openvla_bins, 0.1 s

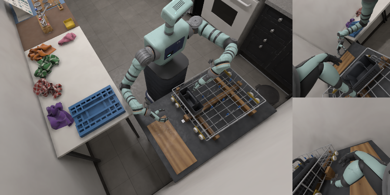R 136 117 1156, 87 -24 43, 39 86 -33, 44, tips 13 11 104, 20 68 105, 5 68 105. L 354 -72 1069, 7 46 89, 86 -48 17, 81, tips 13 8 104, 20 -86 105, 5 -86 106. Base. Camera 2101, -10 -44 -89

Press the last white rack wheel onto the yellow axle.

done
